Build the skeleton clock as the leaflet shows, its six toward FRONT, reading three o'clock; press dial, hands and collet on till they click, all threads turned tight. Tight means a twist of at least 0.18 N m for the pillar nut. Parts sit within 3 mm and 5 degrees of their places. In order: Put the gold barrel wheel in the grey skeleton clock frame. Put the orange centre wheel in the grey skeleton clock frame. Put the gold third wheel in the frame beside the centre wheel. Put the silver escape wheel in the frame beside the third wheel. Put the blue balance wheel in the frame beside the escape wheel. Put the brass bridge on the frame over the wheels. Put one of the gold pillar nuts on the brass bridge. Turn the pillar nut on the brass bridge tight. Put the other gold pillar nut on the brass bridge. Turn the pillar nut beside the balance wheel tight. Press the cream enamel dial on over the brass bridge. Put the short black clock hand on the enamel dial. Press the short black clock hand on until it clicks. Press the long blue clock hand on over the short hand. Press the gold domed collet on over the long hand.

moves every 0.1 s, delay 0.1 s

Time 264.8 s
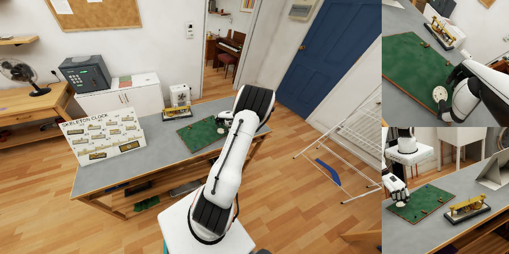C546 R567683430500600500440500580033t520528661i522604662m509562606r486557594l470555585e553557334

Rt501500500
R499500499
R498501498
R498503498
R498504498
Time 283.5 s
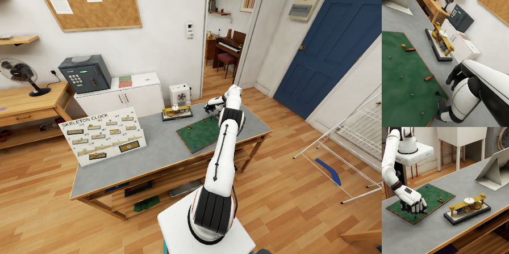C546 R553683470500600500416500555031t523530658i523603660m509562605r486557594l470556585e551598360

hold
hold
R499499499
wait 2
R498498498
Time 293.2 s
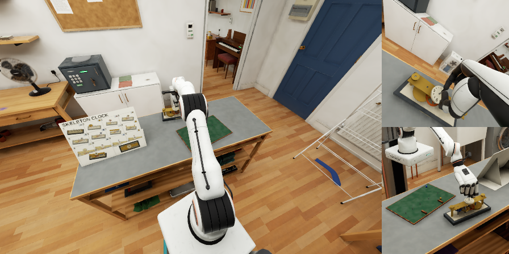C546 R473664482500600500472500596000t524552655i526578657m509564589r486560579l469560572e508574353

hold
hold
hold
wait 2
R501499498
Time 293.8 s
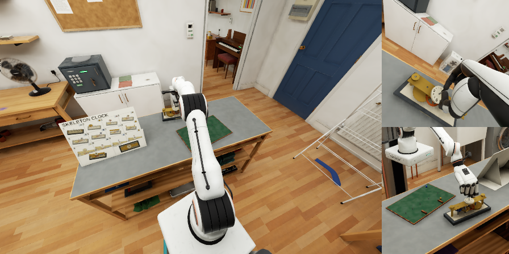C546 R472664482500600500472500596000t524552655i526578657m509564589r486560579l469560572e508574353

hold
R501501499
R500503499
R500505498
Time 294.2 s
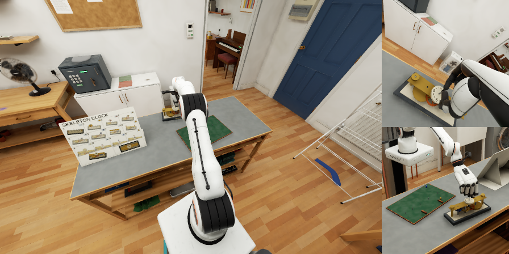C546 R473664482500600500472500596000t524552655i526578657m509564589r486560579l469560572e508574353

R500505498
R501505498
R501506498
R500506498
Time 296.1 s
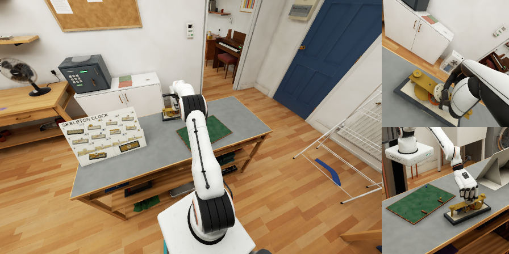C546 R472670482500600500472500596000t524552655i526578657m509564589r486560579l469560572e507576354

Rt500498500i499502500
Rt500497500i499503500
R501498499t500496500i499503500
Rt500493500i499509500m500499505r500498503l500499502
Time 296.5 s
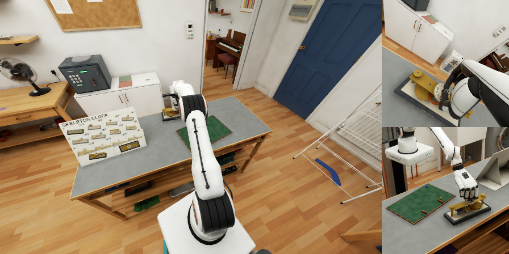C546 R472670481500600500472500596001t524549655i526581657m509564589r486560579l469560572e507576354

Rt501493500i499510500m500499508r500497509l501497507
Rm499499508r500500507l501498505
R500499499m499500509r500499504l501498507
Rm500499508r500500503l500500504
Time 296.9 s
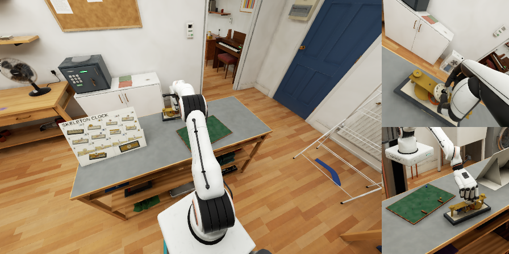C546 R473670482500600500472500596013t525542655i525591657m509562599r486559587l469557579e508576354

Rm500499505l500500502
Rm500500503r500501504l501500502
R500499498r500500503l501500502
R501499497r500500503
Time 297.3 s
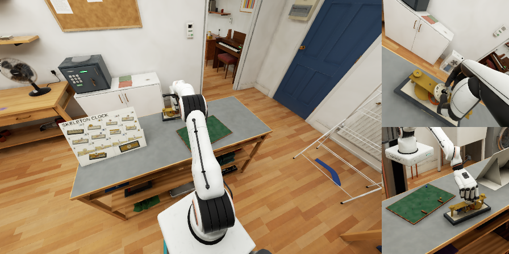C546 R473670481500600500472500596013t525542655i525591657m509562605r486558591l469556583e507576354

R501498496r500499502l500499502
R501498496r500499502
R501499496l501499501
R501500497l501500500
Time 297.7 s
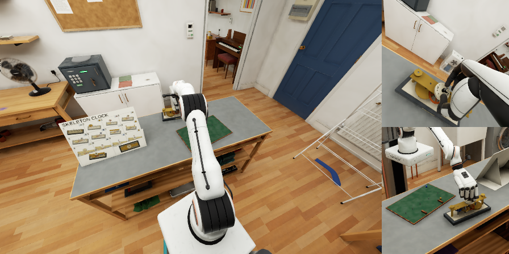C546 R473670480500600500472500596013t525542655i525591657m509562605r486557594l469555585e508574353

hold
hold
R499498502t500505500i501494500
R498498505
R498499504i500494499
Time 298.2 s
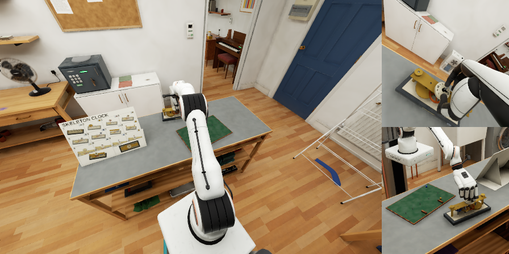C546 R473669481500600500472500596009t525545655i525588657m509562605r486557594l470556585e507575354

Rt499503499i500494499
Ri500494500
Rt500502500
Rt500503500i500495500
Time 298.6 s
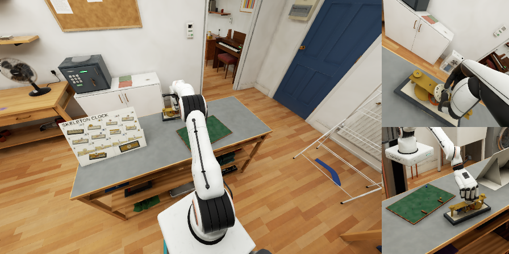C546 R472670482500600500472500596001t524549654i526581657m509562605r486557594l470556585e507576354

Rt500504500i501494499
Rt500504500
Rt500504500i500495500
Rt500501499i500498499
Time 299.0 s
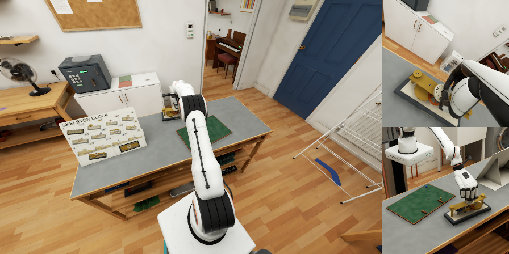C546 R472670482500600500472500596000t524552655i526578657m509562605r486557594l470556585e507576354

Rt501503498i501496497m500500497r500501496l500500497
Rm500500495r500500496l501500496
Rt501505498i501495497r500500496
Ri501495498m500500495r500500496l501501496
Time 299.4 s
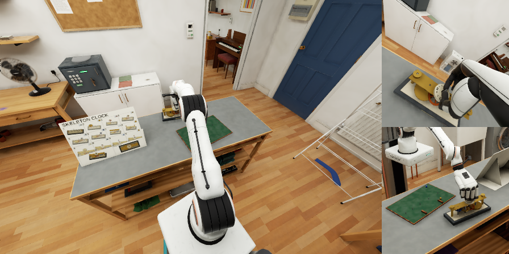C546 R472670482500600500472500596000t524551655i526577657m509562601r486557590l470556581e507576354

R500499498500501500500m500500496r500500496
R500498498500505500500m500500496r500500496l500501497
R500498499500508500500m500500496r499501496l500501497
hold
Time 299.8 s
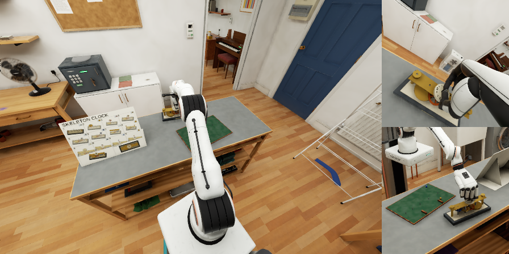C546 R472669482500600500477500597000t524552655i527578658m509562596r486557586l470557577e507576354

R500499499501502500500m500501497r499501497l500501497
hold
Rm500501498r500502498
Rt500503499i500496498
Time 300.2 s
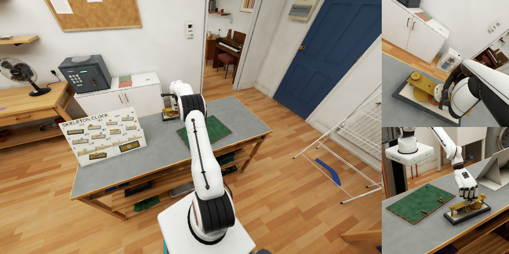C546 R472669482500600500480500598000t524552655i527577658m509563593r486558582l469558574e506575353

Rt500501499i500499499m500500501r500500501
R500500498t500499500i500501500r500499501l500500501
Ri500502500
R501499497t500497500i500502500
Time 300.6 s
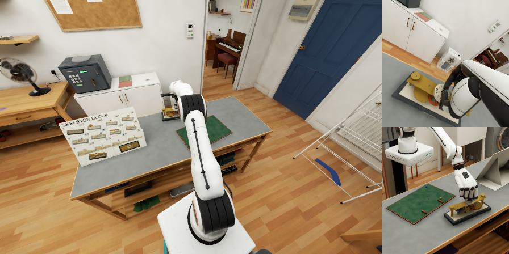C546 R472670482500600500480500598000t524551655i526578657m509563593r486558583l469558575e506575353

R501499496t500497500i500503500
R501499496t500494500i499507500m500499502r500499502l501499501
R501499496t500491500i498513499m500499506r500501505l500500504
R501499496t500494500i498512499m500500508r500500505l500500505
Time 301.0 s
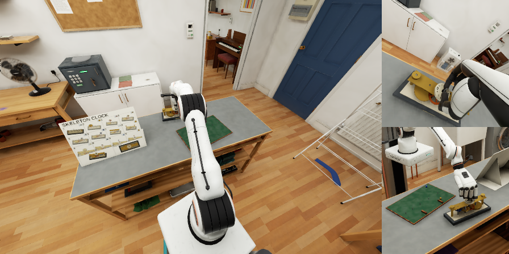C546 R473670480500600500480500598005t524547655i526584657m509562594r486558584l469557576e507574353

Rt500498500i499505499m500500508r500500505l500500504
Ri500499500m500500506
Rr500500503l500500502
Rr500500503l500500502
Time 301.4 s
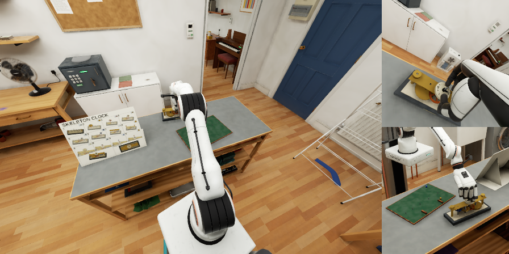C546 R473670480500600500480500598012t524543655i524592657m509562604r486558589l469557580e507573352

Rr500500503
R500497500l501499501
R499494501m500500501r500499502l501499501
R498494505l501499501
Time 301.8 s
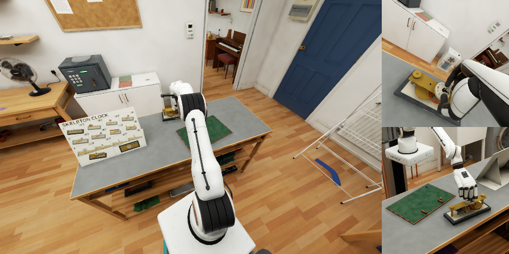C546 R473669480500600500480500598012t524543655i525591657m509562605r486558593l469557583e507573352

R497496508l501499501
R497499508l501499501
R498500506
R499499503500500500500l500500501
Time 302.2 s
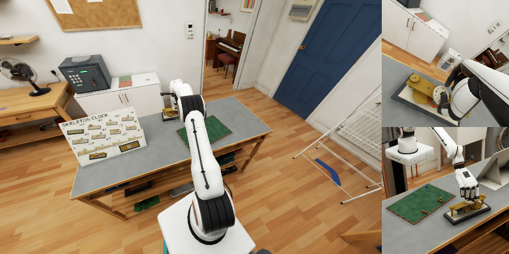C546 R471668484500600500480500598012t524543655i525591657m509562605r486557594l470555584e506578355

hold
R500501500
R500504499
R500506499t501501500
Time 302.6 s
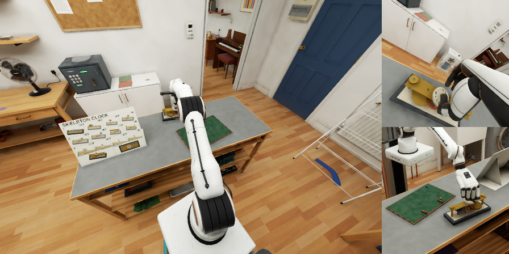C546 R471669484500600500480500598013t524542655i525591657m509562605r486557594l470556585e506579355

R501506499
R501507499t501501500
R500509499
R500509499
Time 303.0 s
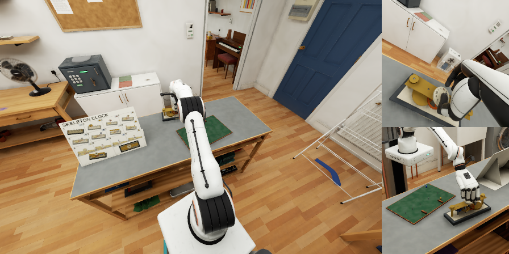C545 R471670485500600500480500598012t524542653i525591657m509562605r486557594l470556585e506579356

Rt501501502
Rt501501503
hold
Rt501501504
R501510499
R501511499
R501512499
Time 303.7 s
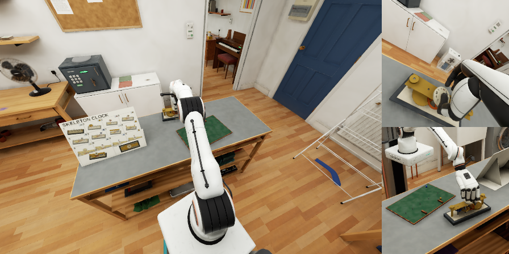C545 R471670485500600500480500598012t524542654i525591657m509562605r486557594l470556585e505579356

Rt501501504
hold
hold
R500504499t502501504
R500497499
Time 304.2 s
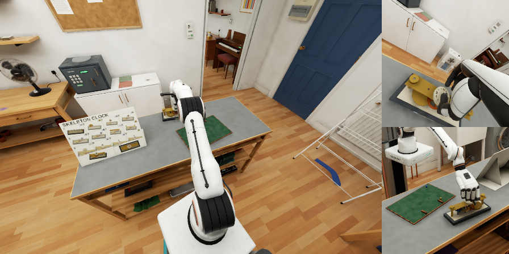C545 R471670485500600500480500598012t524543654i525591657m509562605r486557594l470556585e505579356

R501495497
R501494495t501501501
R501495495
Rt499500498
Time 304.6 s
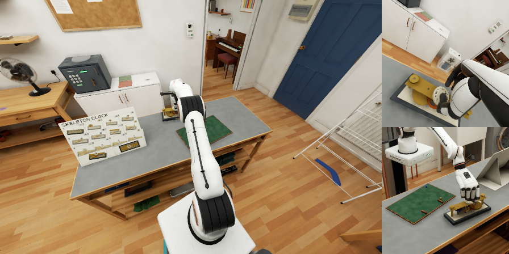C546 R471668483500600500480500598011t526543658i525591657m509562605r486557594l470556585e506576354

Rt499499497
R500499499
R500497499t499500499i500499500
R500490499
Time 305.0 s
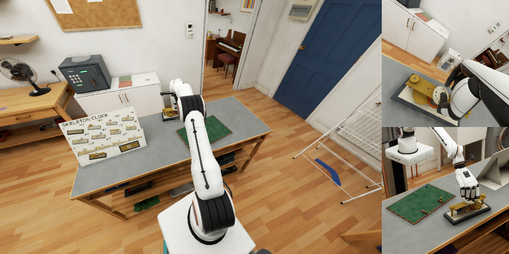C546 R471668483500600500480500598012t525543655i525591657m509562605r486557594l470556585e506576354

R501484497
R505483488500497500500
R510487478500493500500
R515495468500488500500
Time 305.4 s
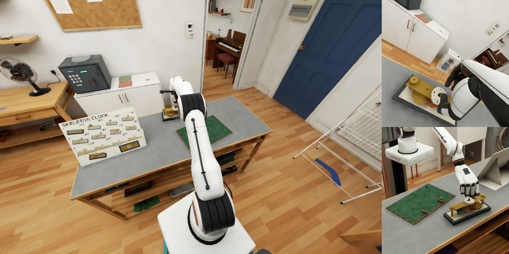C546 R473662480500600500477500597011t524543655i525590657m509562605r486557594l470556585e508569350

R518502462500484500500
R519507460499482500500
R518508462499481500500
R517509464498480500500
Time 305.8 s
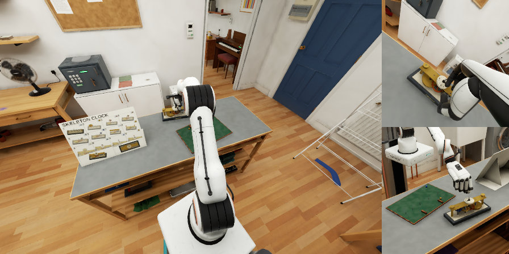C546 R480663464501600502455499589011t524543655i525590657m509562605r486557594l470556585e514558342

R517509463498478501500
R517509462498477501500
R519509459498474501500
R521510456498471500500
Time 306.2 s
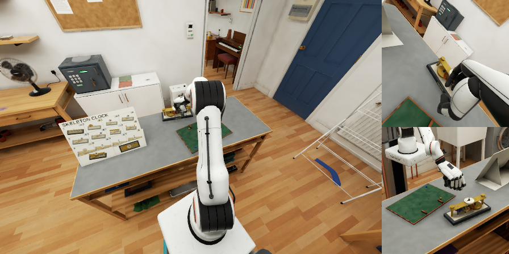C546 R487667448501600502428500569011t524543655i525590657m509562605r486557594l470556585e521553337

R522511454498469500500
R523513450497467500500
R523512449497467501500
R522512450497468500500
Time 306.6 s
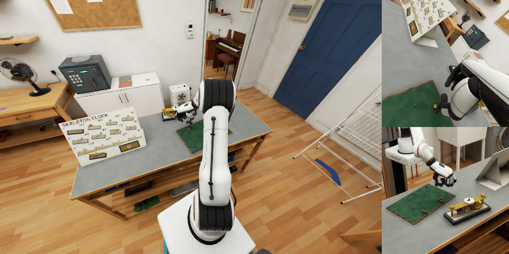C546 R496672428501600503404500529011t524543655i525590657m509562605r486557594l470556585e526551336

R523512450497470500500
R522512451496472500500
R521511454496476499500
R519510458497480499500
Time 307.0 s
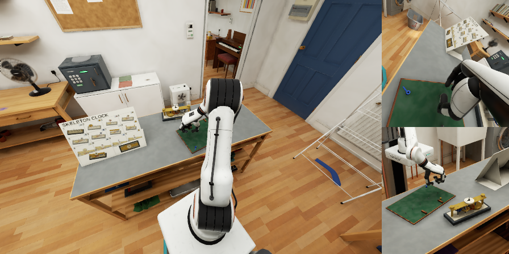C546 R505677407500600502401500486011t524543655i525590657m509562605r486557594l470556585e530550334

R516508466498485499500
R513508472498489499500
R509509479497493499500
R506509486
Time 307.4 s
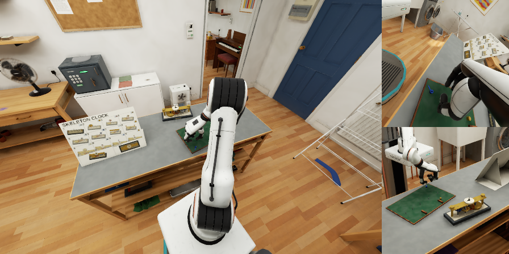C545 R512681394500600502406500466011t524543655i525590657m509562605r486557594l470556585e531549332

R504506493498498500500
R502502497499499500500
hold
hold
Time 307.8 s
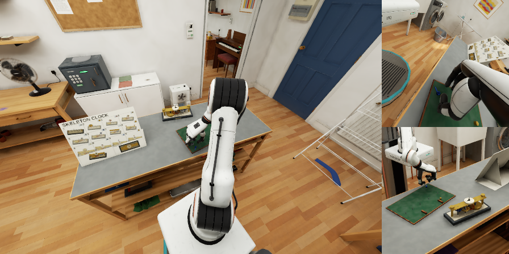C545 R513683391500600500407500464011t524543655i525590657m509562605r486557594l470556585e531550333

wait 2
R500500498
R500503498
R501504498
R501505497
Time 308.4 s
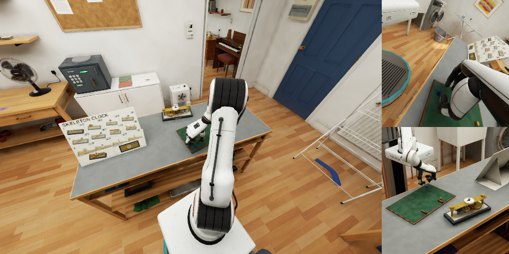C545 R513684391500600500407500464011t524543655i525590657m509562605r486557594l470556585e532550334

R501505497
R501505498
R500504499
R500504499
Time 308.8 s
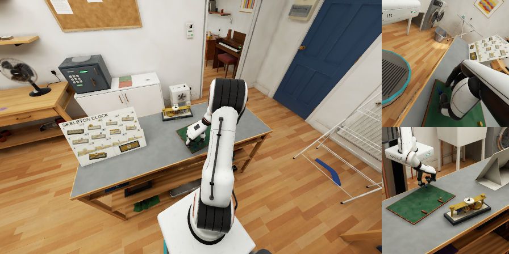C545 R514687390500600500407500464011t524543655i525590657m509562605r486557594l470556585e532551335

R500505498
R501506498
R501505499
R500504500
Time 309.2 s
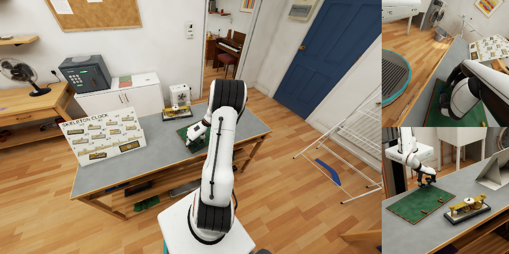C545 R514689390500600500407500464011t524543655i525590657m509562605r486557594l470556585e532552336

R500505499
R500505499
R500505499
R500505499
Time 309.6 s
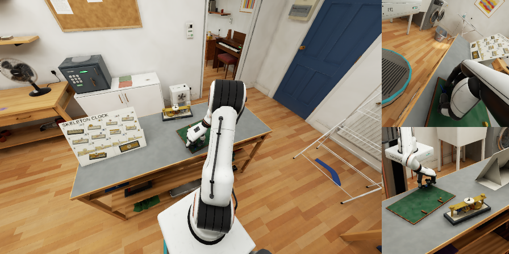C545 R514692390500600500407500464011t524543655i525590657m509562605r486557594l470556585e532553337

R500505499
R500499499
hold
hold
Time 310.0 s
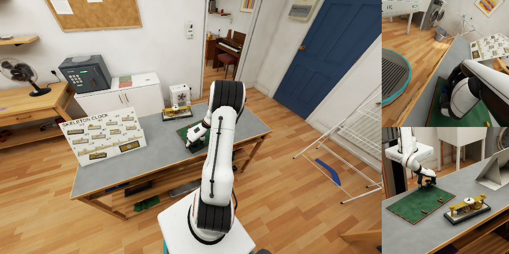C545 R514692390500600500407500464011t524543655i525590657m509562605r486557594l470556585e532553337

hold
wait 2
R500497500t500502500i500498500
R500495500t500505500i500495500
R500495500
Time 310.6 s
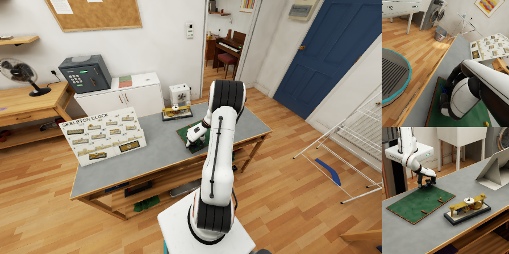C545 R514691390500600500407500464008t524545655i525588657m509562605r486557594l470556585e532553337

Ri500495500
Rt500502500i501495500
Rt500502500i501495500
Rt500503500i501495500
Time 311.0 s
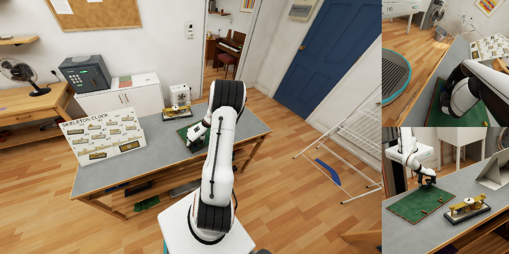C545 R514691390500600500407500464001t524549655i526582657m509562605r486557594l470556585e532553337

Rt500504500i500495500
Rt500504500i500495500
Rt500504500i500495500
Rt500501499i500498499
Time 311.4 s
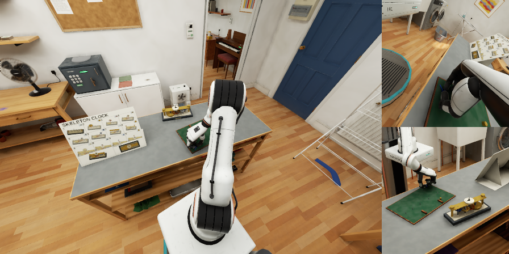C545 R514691390500600500407500464000t524552656i526578658m509562605r486557594l470556585e532553337

Rt501504497i501496497m500500498r500501498l500500498
Rm500500496r500500496l501500496
Rt501506497i501495498m500499495r500500496
Rm500500495r500500496l501501496
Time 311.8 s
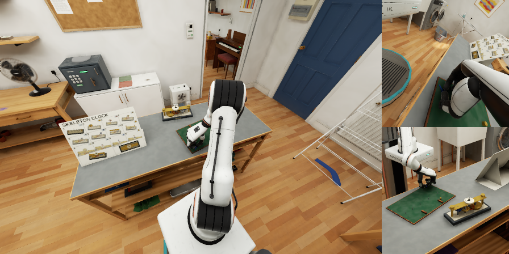C545 R514691390500600500407500464000t524552655i526577657m509562602r486557591l470556581e532553337

Rm500500495r500500496l501501496
Rt501505498i500496498m500500496r500500496
R500498499m500500496r500501496l500501497
R499491501m500501496
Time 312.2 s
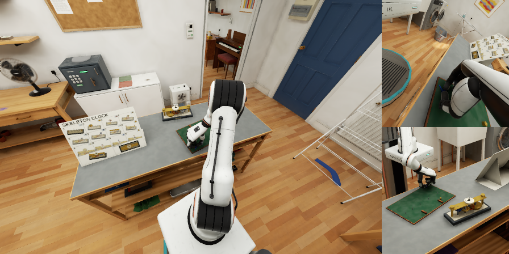C545 R514691390500600500407500464000t524552655i526577657m510561596r486557586l470557577e532553337

R498484503500502500500i501496498r499501497l500501498
R494480512500508500500
R490481521500514500500r499502498
R486483530500519500500
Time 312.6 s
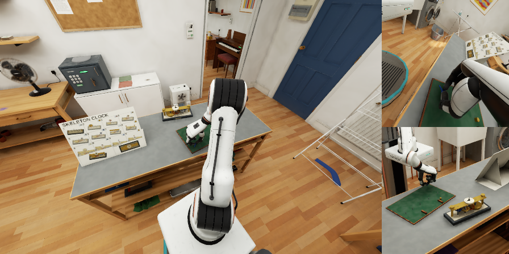C545 R511683396500600500403500475000t524552655i526577657m510563593r486558583l469558575e531550334

R484486534501523500500t502506497i501495498m500501498r500502498l500501499
R484488535501527500500t502507497i501494497m500501497r500502498l500501498
R485490532502527500500r500502498
R486490530502527501500t502509496i501493496m500500498r500501498
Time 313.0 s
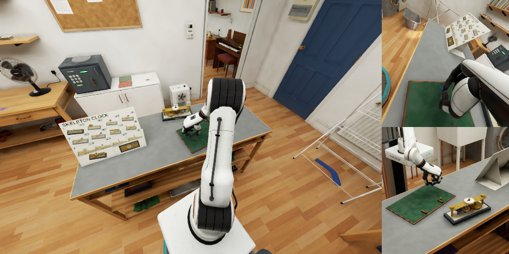C546 R504678411501600499401501512000t524552655i526577657m510564590r486561581l469559573e529549333

R487491528502527501500i501492496l500500499
R487491528502528500500
R487491526503527500500
R488490526503527500500
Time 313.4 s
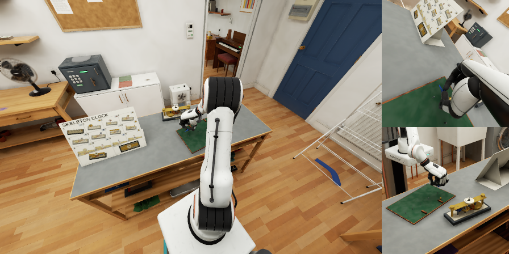C546 R498675423500600498414501550000t524552655i526577657m510563589r486561580l469559572e526547330

R488491526503527500500
R488491526502528500500
R489492524502527499500
R490492521502523499500
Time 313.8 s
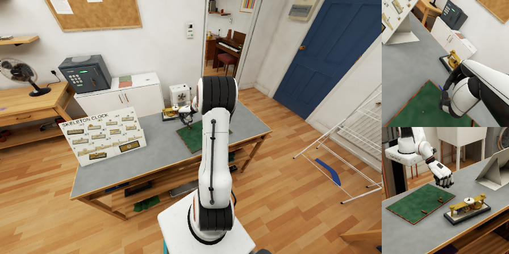C546 R494672434500600498441501581000t524552655i526577657m510563589r486561580l469559572e521546329

R491493518502519499500
R492493516502517499500
R493495513502514499500
R493495512502513500500
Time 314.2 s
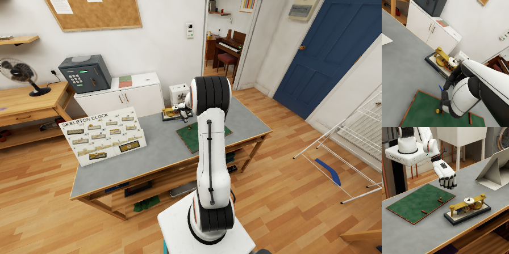C546 R490670442500600499464501593000t524552655i526577657m510563589r486561580l469559572e518547329

R494495511502513500500
R494495511501512499500
R494496511501512499500
R494495513501512499500
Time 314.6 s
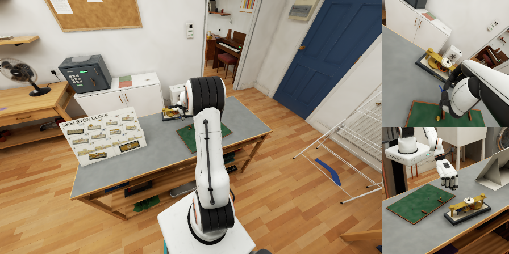C546 R487668447499600500482500598000t524552655i526577657m510563589r486561580l469559572e514548330

R494495513501513499500
R493495516500516499500
R491494519500518499500
R490493523501521499500
